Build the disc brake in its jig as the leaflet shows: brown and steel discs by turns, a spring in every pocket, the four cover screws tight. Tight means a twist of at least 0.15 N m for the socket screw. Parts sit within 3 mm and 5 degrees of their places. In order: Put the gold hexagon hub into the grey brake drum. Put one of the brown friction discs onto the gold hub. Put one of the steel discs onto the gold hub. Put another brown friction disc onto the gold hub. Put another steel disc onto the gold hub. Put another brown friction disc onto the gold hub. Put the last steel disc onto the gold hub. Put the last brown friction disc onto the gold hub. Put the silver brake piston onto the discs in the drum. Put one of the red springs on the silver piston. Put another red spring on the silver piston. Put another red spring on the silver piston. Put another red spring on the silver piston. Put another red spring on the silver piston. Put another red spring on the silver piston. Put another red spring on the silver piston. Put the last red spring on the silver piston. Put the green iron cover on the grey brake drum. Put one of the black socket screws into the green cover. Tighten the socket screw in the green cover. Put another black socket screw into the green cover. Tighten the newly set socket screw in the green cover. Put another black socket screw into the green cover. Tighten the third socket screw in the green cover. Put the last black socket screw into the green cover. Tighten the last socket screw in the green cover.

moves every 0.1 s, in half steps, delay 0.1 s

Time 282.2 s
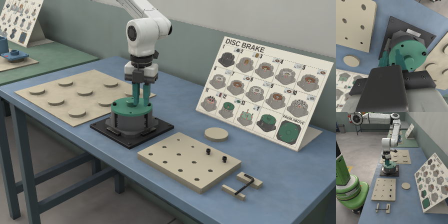C526 R486630537499600499401500515022e445538599

R560498460502398500500e543528463
R562498460500400500500e544524459
R562500460500400498500e542522459
R560500460500398498500e540522456
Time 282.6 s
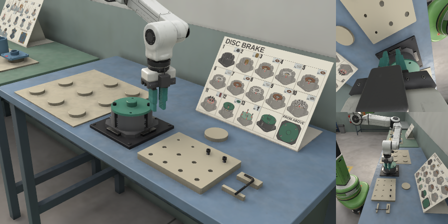C526 R500630528499600500417499444022e454544591

R562500460500398500500e539524454
R561502462500400500500e539518452
R562504460500400498500e537518450
R560506460500398498500e536518447
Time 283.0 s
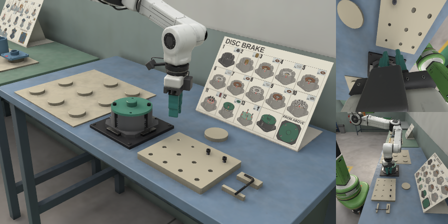C526 R513631520499600500477500403022e463548581

R560512460500398500500e534522443
R562518460500400500500e533524439
R562532460500400498500e530528434
R561548462500400498500e527536426
